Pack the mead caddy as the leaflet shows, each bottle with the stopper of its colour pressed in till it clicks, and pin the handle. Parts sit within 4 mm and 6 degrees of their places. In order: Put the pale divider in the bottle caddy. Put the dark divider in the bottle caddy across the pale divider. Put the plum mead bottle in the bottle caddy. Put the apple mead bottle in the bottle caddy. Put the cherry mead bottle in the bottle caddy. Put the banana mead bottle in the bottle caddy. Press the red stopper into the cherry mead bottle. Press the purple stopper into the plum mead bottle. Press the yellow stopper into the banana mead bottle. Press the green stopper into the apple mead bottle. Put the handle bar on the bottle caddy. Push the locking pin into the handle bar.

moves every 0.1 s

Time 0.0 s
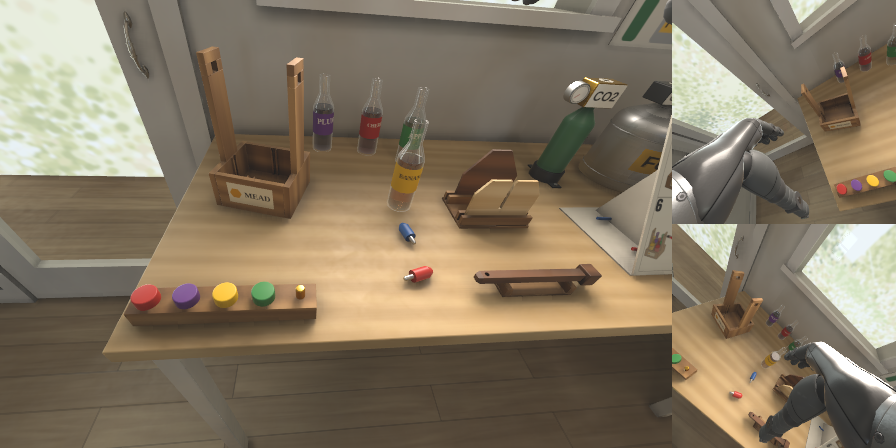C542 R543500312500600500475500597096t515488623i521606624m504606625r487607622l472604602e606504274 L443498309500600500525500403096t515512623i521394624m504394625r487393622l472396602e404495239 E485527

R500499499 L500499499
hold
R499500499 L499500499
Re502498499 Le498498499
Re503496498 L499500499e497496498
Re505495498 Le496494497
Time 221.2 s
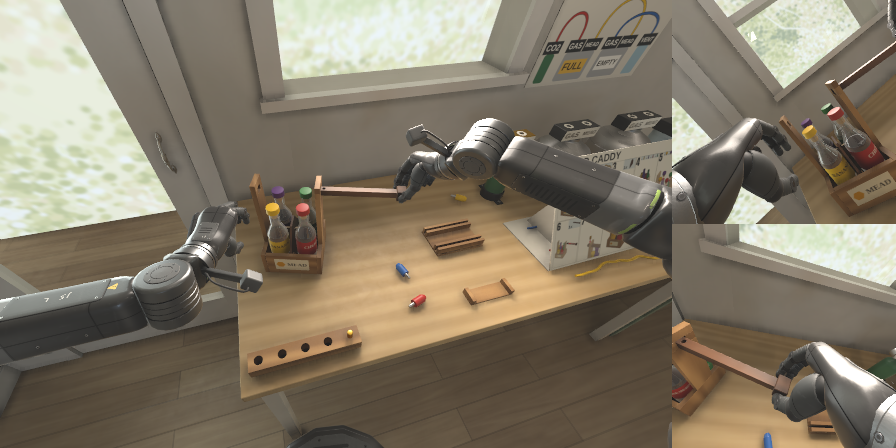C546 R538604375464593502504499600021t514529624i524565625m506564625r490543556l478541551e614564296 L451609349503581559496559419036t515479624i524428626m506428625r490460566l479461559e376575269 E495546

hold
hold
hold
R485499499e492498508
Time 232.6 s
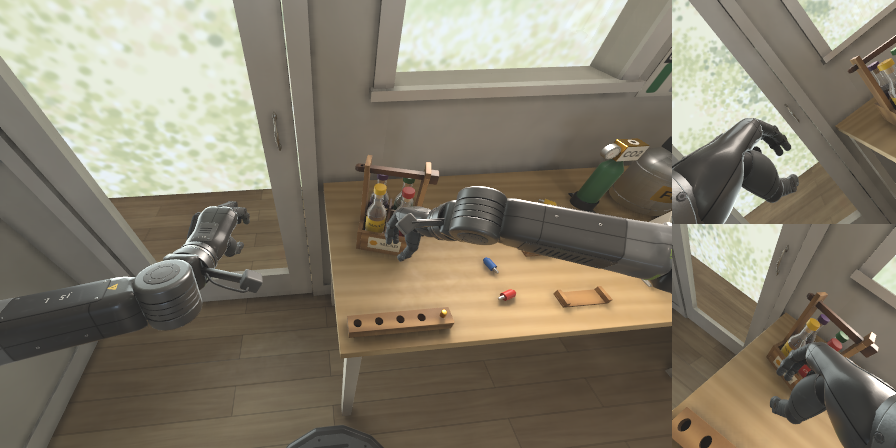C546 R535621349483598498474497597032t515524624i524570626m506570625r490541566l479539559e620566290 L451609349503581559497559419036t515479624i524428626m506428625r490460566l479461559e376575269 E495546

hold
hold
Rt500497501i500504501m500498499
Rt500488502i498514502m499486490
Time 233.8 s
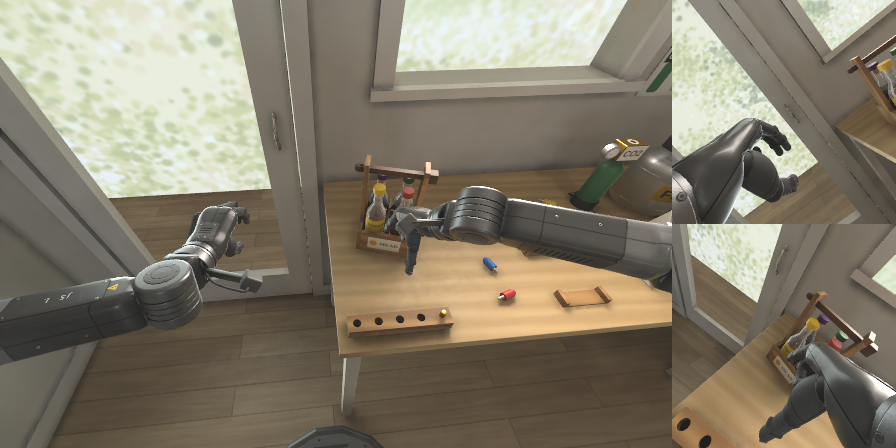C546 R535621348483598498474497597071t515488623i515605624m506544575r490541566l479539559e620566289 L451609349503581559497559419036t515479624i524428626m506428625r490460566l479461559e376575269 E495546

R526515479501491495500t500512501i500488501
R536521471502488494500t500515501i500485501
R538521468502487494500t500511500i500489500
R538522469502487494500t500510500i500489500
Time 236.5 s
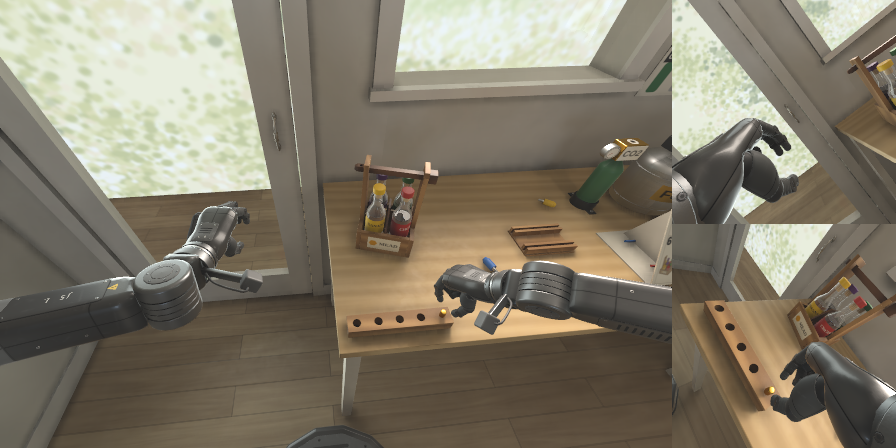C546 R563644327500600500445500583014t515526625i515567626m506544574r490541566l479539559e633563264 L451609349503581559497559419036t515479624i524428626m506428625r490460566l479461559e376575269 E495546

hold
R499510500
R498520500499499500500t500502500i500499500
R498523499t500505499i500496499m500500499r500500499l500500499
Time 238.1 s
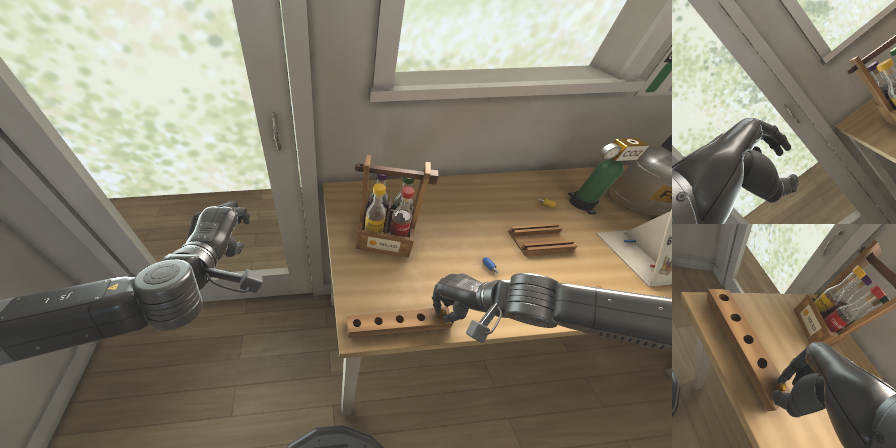C546 R562653327500600499444500583002t515533625i516558626m506544574r490540566l479539560e632567267 L451609349503581559497559419036t515479624i524428626m506428625r490460566l479461559e376575269 E495546

Rt500505499r500500497l500500497
Rm500500497
hold
hold
R500484500
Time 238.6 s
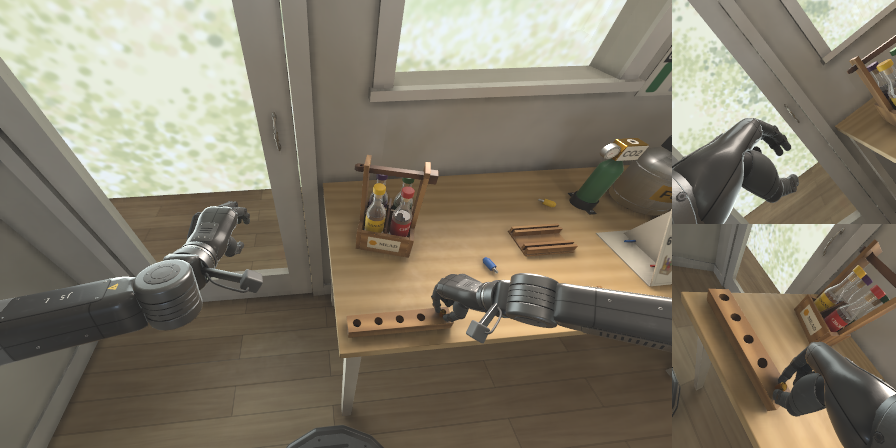C546 R562653327500600499444501583002t515535625i516559626m506544571r490540563l479539557e632567267 L451609349503581559497559419036t515479624i524428626m506428625r490460566l479461559e376575269 E495546

R499469501
R494459508501503500500
R488458516500505499500e498492509
R482457525500508500500e493493521
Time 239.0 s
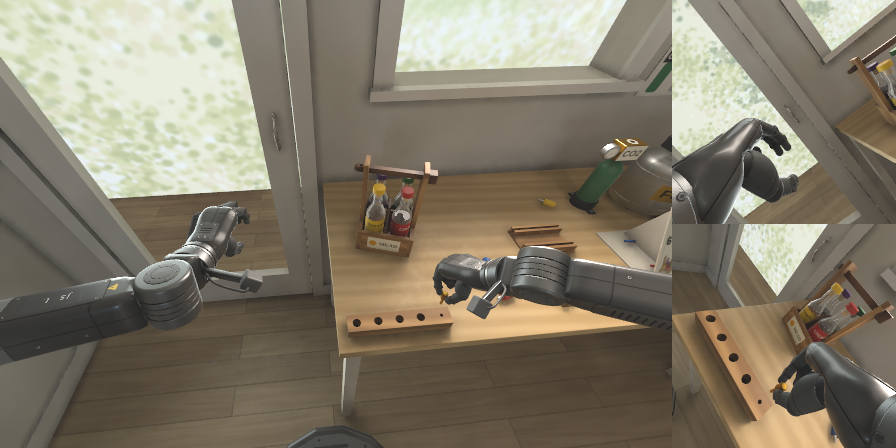C546 R559637331500600500448500586002t515535625i516559626m506544571r490540563l479539557e632563267 L451609349503581559496559419036t515479624i524428626m506428625r490460566l479461559e376575270 E495546

R478458532500510500500e489497529
R477459534500511500500
R477459535500511500500
R476458535500511500500
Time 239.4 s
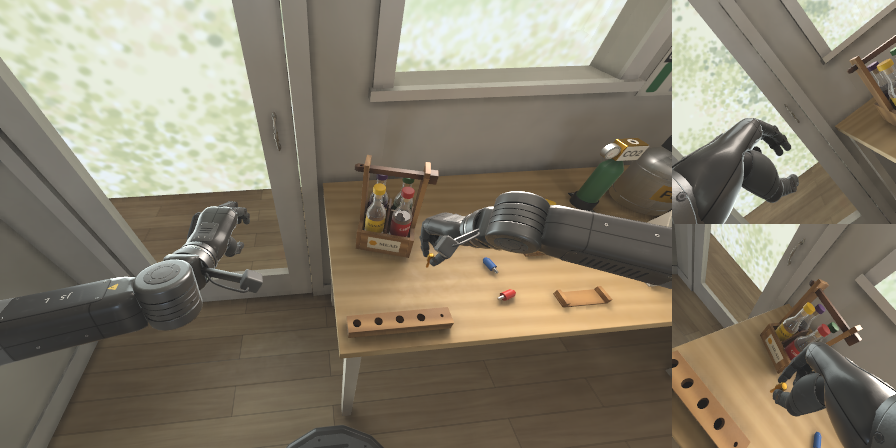C546 R551622343500600500460500592002t515535625i516559626m506544571r490540563l479539557e627562279 L451609349503581559497559419036t515479624i524428626m506428625r490460566l479461559e376575269 E495546

R476458534500511499500
R476458534500511499500
R477458534500511500500e472486536
R477459534500511500500
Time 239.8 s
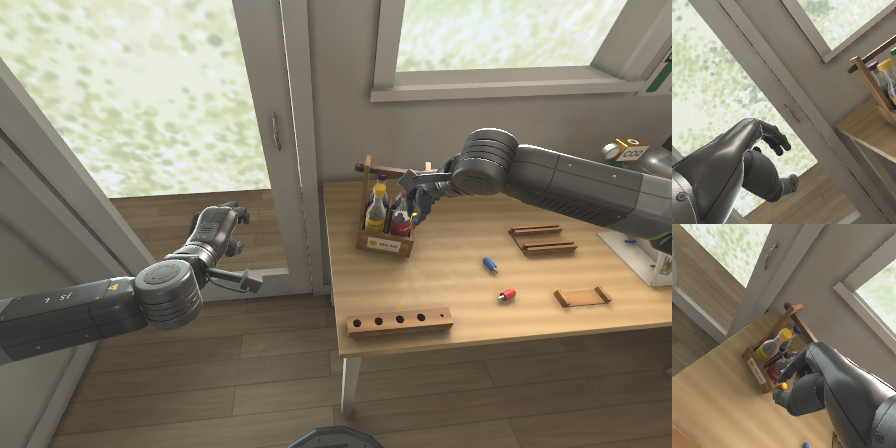C546 R541603359500600499477501597002t515535625i516559626m506544571r490540563l479539557e617558294 L451609349503581559497559419036t515479624i524428626m506428625r490460566l479461559e376575269 E495546

R477458534501511500500
R477459533501511500500
R477460534501512500500
R474465537500512500500
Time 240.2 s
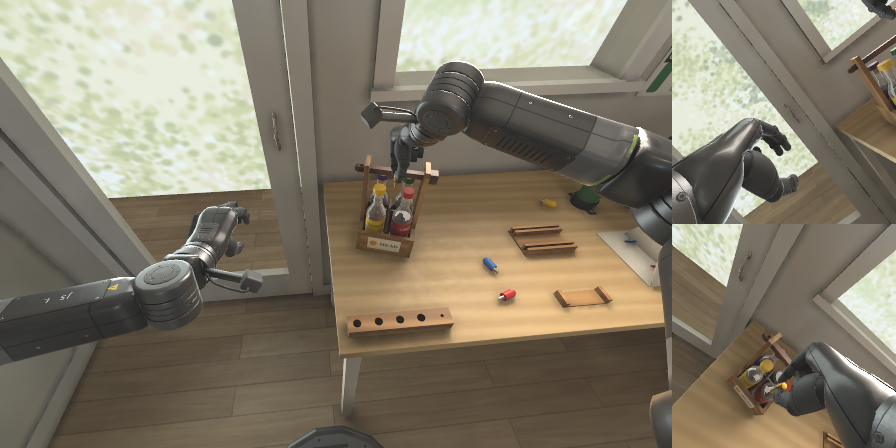C546 R531587374500600499493501600002t515535625i516559626m506544571r490540563l479539557e602552307 L451609349503581559497559419036t515479624i524428626m506428625r490460566l479461559e376575269 E495546

R472471541500513499500e449482528
R470481544501514499500e443484526
R470490545502515500500e442488521
R474502543501514500500
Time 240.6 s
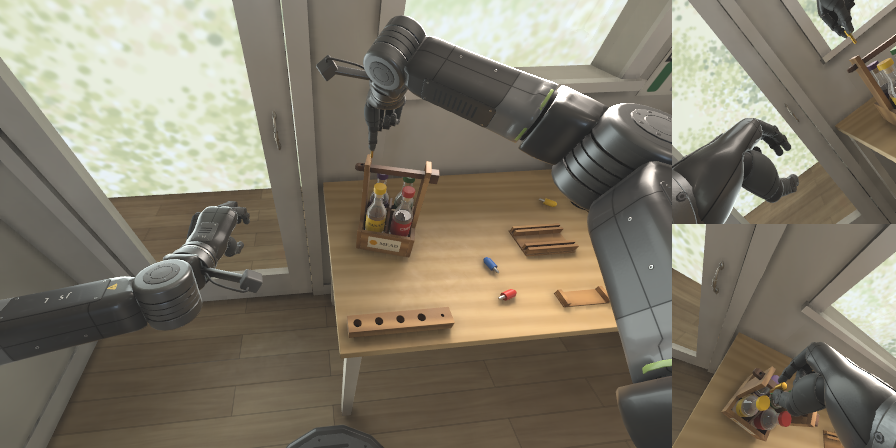C546 R521581390500600499510501599002t515535625i516559626m506544571r490540563l479539557e580545317 L451609349503581559497559419036t515479624i524428626m506428625r490460566l479461559e376575269 E495546

R481510537501513500500t501503499r500500499
R492517522501509499500
R502518508
R506511501
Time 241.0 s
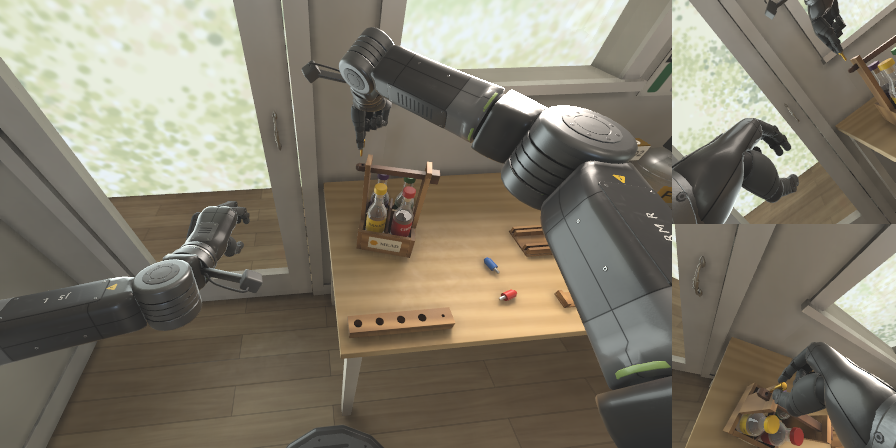C546 R516586400501600499523501597002t515535624i516559626m506544571r491540562l479539557e567547320 L452609348503581559497559419036t515479624i524428626m506428625r490460566l479461559e377575269 E495546

R505504499
hold
hold
hold
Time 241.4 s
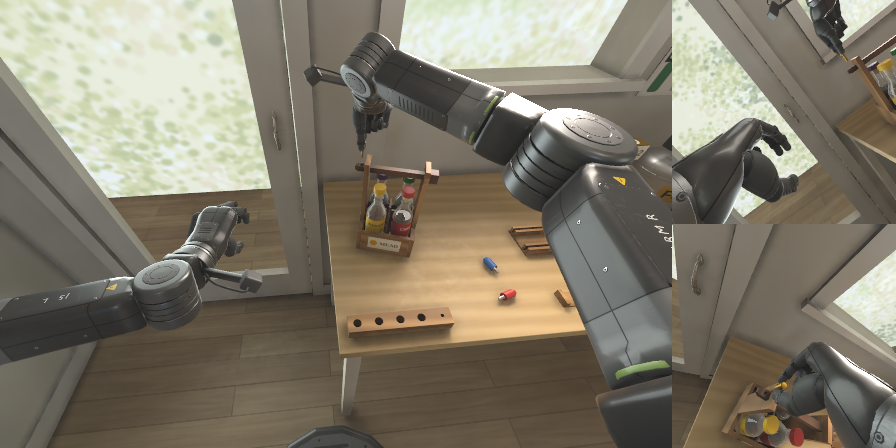C546 R516587400501600499523500597002t515535624i516559626m506544571r491540562l479539557e567548320 L451609348503581559497559419036t515479624i524428626m506428625r490460566l479461559e376575269 E495546

hold
hold
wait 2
R502499498
R503499498
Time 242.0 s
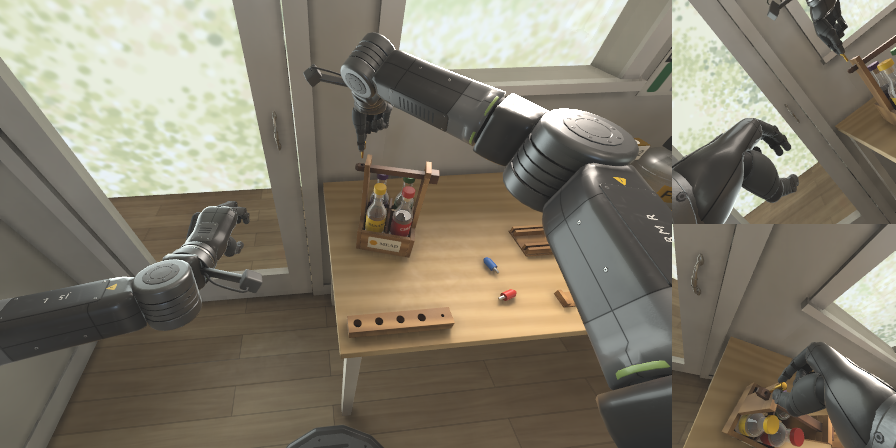C546 R517587400501600500523500597002t515535624i516559626m506544571r491540562l479539557e567548320 L451609348503581559497559419036t515479624i524428626m506428625r490460566l479461559e376575269 E495546

hold
hold
hold
R500504498501500499500
R500508498503501498500
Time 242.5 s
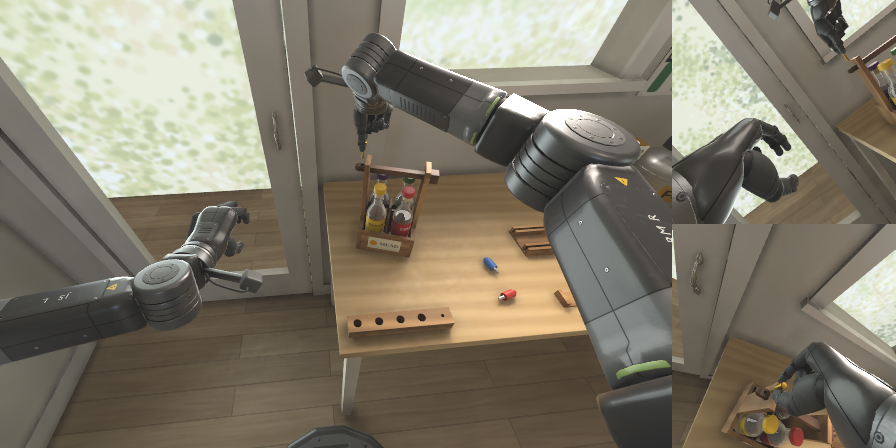C546 R517588400501600500523500597002t515535624i516559626m506544571r491540562l479539557e568548320 L451609348503581559497559419036t515479624i524428626m506428625r490460566l479461559e376575269 E495546

R500511498
R501509498502501499500
R501507499501500499500
R501505499
